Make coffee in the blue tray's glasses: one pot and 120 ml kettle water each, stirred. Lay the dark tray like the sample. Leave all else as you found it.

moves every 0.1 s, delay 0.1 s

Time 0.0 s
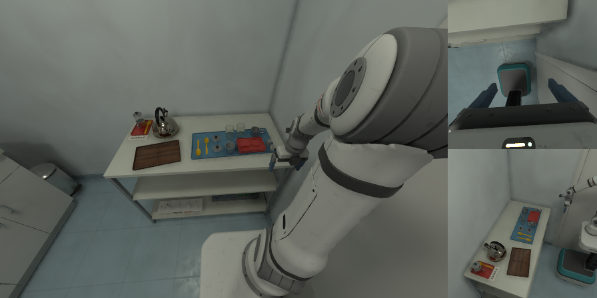C546 R566636352500600500600500504110e540516286

hold
B497500500
B490500500
B480500500
B470500500
B461500500
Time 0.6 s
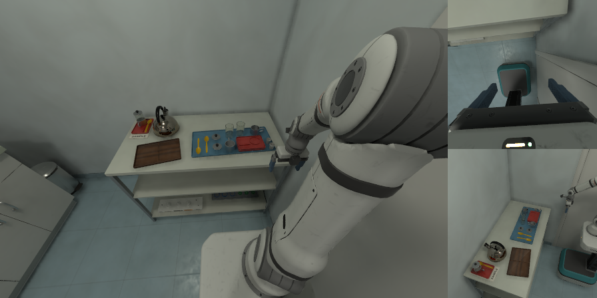C546 R566636352500600500600500504110e540516285

B454500501
B449500501
B446500501
B446500501
B447500501
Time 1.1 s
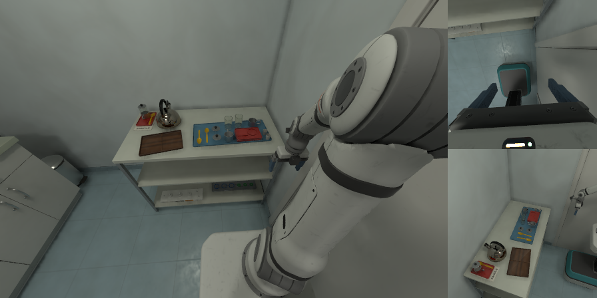C546 R566636352500600500600500504110e540516289

B451500501
B457500501
B464500501
B473500501
B484500501
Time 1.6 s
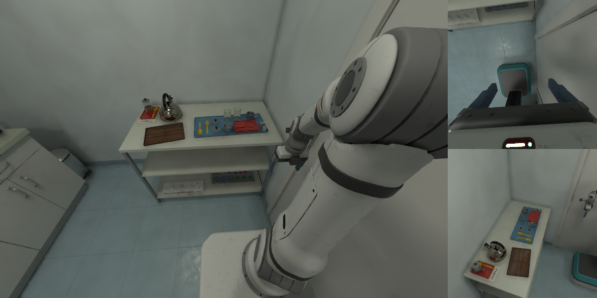C546 R566636352500600500600500504110e540516286

B495500502
B504500506
B512500513
B518500522
B525500531
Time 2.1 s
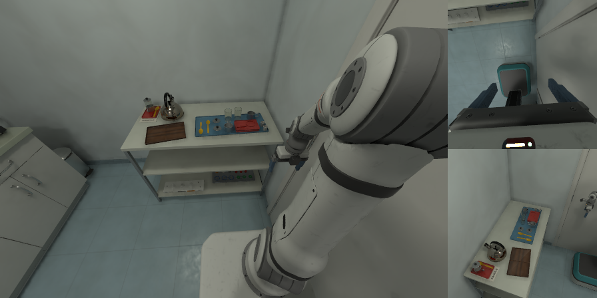C546 R566636352500600500600500504110e540516285

B531501540
R499500501 B538501550
B542502558
B547503564
B550504570
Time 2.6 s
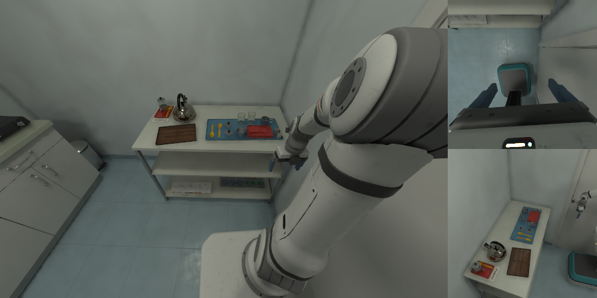C546 R566636352500600500600500504110e541516283

B553505574
B554506576
B556507577
R499500500 B557509575
B556509572
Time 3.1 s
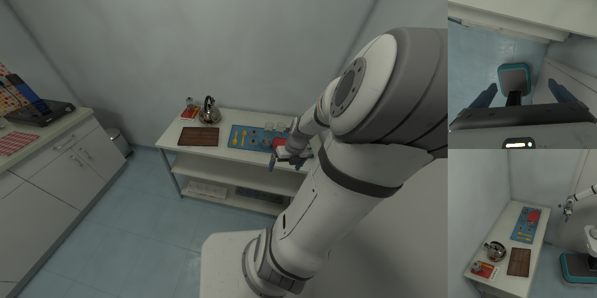C546 R566636352500600500600500504110e540516286

B553509568
B551511557
B548512548
B544512542
B540513535
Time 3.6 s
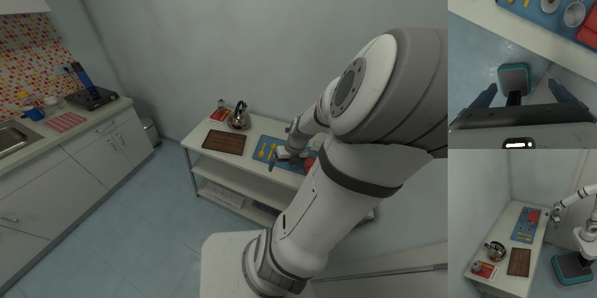C546 R566636352500600500600500504110e541516283

R500500500 B536514527
B530514523
B525515516
R501500499 B518515508
B511515500
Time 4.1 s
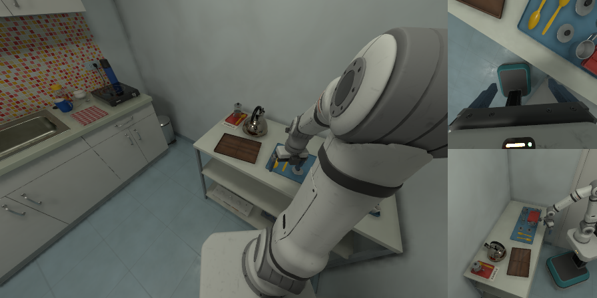C546 R566636352500600500600500505110e540516285

B508516495
B515516494
B523515494
R499501503 B527514488
B522513485
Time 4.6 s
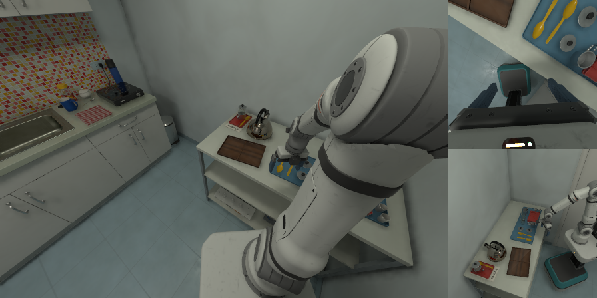C546 R566636352500600500600500504110e541516284

B512513481
B505514473
B505513466
B508512455
B510512438
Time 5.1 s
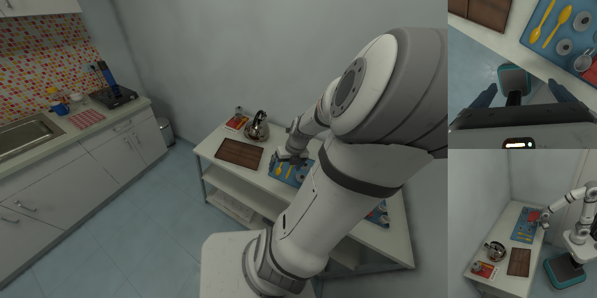C546 R566636352500600500600500504110e540516286

R501500499 B512512419
B514511404
B515510389
R501500500500501500500 B516510379
B518508371
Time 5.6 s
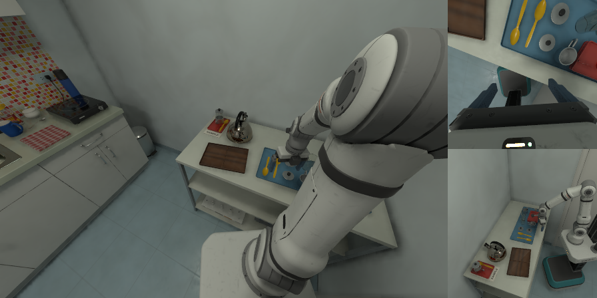C546 R566636352500600500600500504110e540516285

B518507368
B517507369
B516506376
B517502392
B513504405
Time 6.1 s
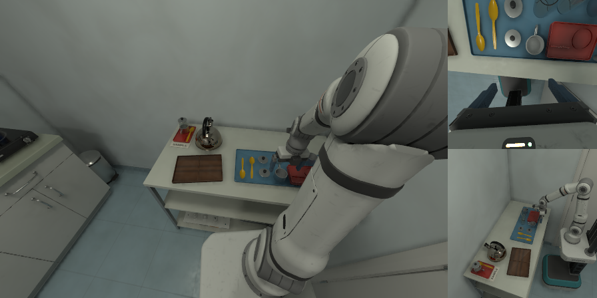C546 R567636352500600500600500504110e541516287

B509505422
R497498497 B508501447
B506500465
R499501501500499500500 B508501477
B517500487
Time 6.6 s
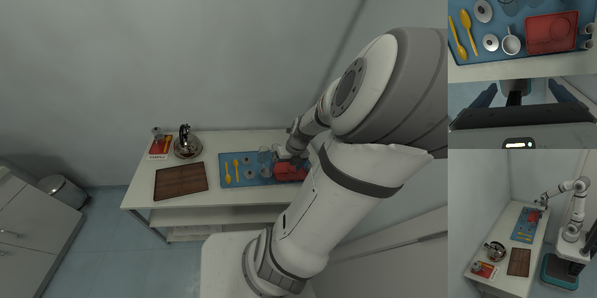C546 R566636352500600500600500504110e540516285

B526500489
B529500489
B523499489
hold
R500499498
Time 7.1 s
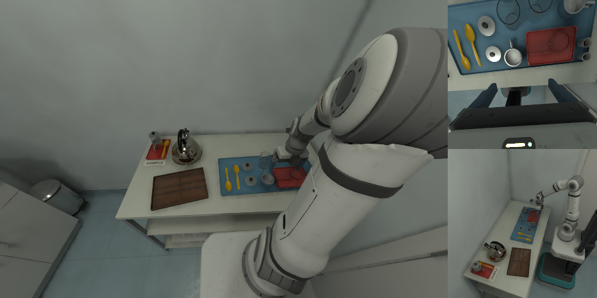C546 R566636352500600500600500504110e540516284

hold
hold
hold
R506503501498498499460 B500500500
R514506501496495498460
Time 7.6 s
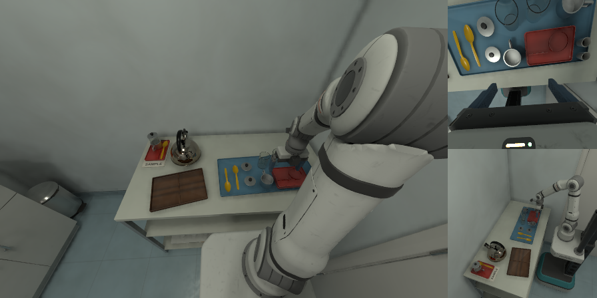C546 R566636352500600500600500505110e540516285

R525511503493492497460
R533515504490489495460
R538518504488487494460
R540518505488486494460
R540518505488485494500
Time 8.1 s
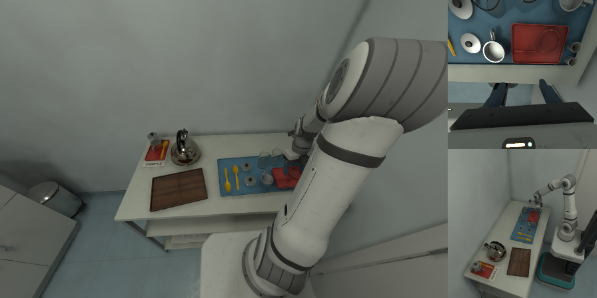C546 R581644354509598485597495523067e547520299

R541518505488485494500
R541518505488486493500
R542518506488486493500
R541518506487485493500
R541517506487485494500
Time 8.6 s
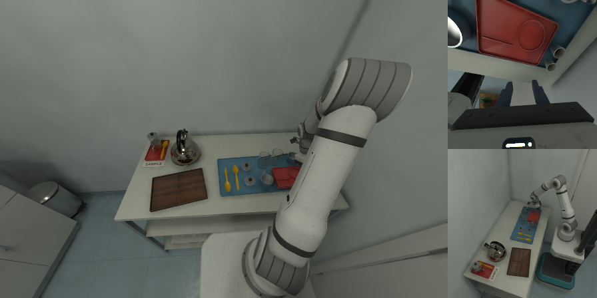C546 R602653356525592468587494548041e557530316

R541517506488486494500
R541517506489486494500
R537515506489487494500
R532513505490489494500
R523509504493492496500
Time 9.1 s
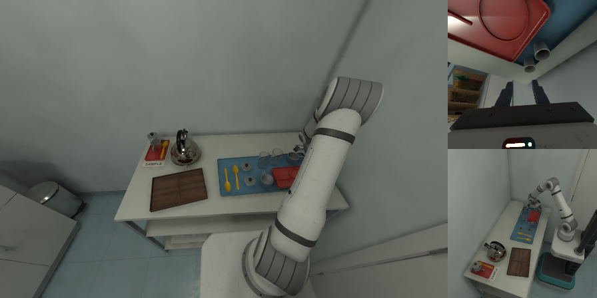C546 R623662359542580457572499569041e567542330

R514505502496495498500
R506502501499497499500
hold
hold
hold
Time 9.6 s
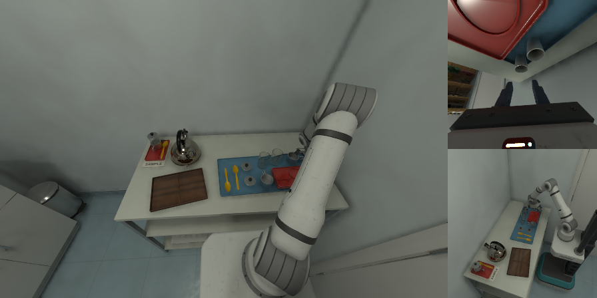C546 R628664360547577457568500574041e570547333

hold
R499507501
R499516501
R499525501
R500527501
R500523501
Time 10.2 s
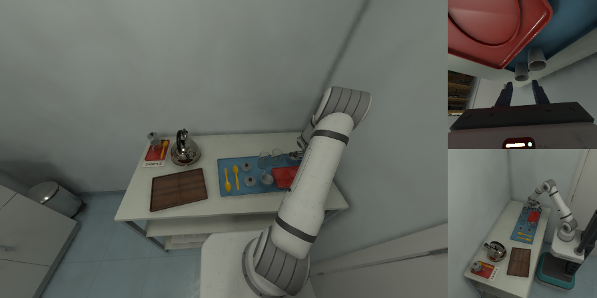C546 R628670360547577456568500574041e571550336

R500515500
R500507500
hold
R500500500
R499500499500500500497
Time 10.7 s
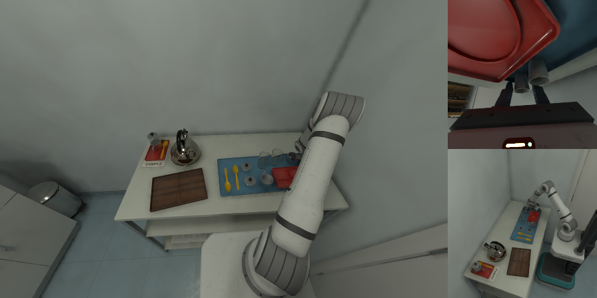C546 R628677360547577457568500574041e573555339

hold
R500499500
R501499500500500500497
hold
R500500500500500500497
